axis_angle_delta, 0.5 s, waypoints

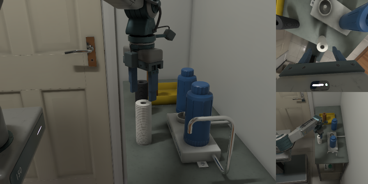R 484 45 1017, 0 -1 -100, 48 -88 1, 72. Base. Camera 393 -563 1260, 12 92 -37, 99 -13 -2

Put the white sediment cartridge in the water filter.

position: 0.2 0.0 -5.5; rotation: -0.98 0.19 0.11 0.1
base: 0.0 0.0 0.0
